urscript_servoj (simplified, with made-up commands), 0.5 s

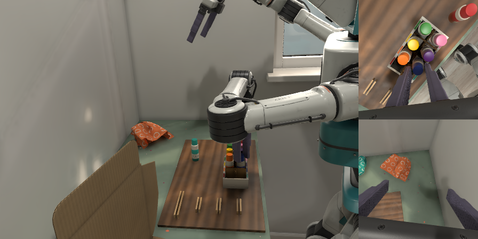R joints 119 26 -83 61 -94 95 -146, 641 -210 441, 50 0 -87, 0 -100 0, 128. L joints 84 36 -87 120 -94 92 -125, 363 114 99, -1 0 -100, -47 -88 0, 29. Torso joints 352. Base. Camera 95 1050 631, 43 -82 -37, -90 -44 -7
right: servoj([2.0695, 0.4604, -1.4521, 1.0561, -1.6389, 1.6560, -2.5496])
right: rq_move(0)
left: servoj([1.4663, 0.6367, -1.5204, 2.0938, -1.6429, 1.6027, -2.1782])
left: rq_move(196)
set_torso([0.352])
set_base([0.000, 0.000, 0.0000])

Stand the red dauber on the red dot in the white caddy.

right: servoj([2.0691, 0.4606, -1.4522, 1.0553, -1.6390, 1.6557, -2.5506])
left: servoj([1.5589, 0.5034, -1.4457, 1.9948, -1.5242, 1.6843, -2.1383])
left: rq_move(167)
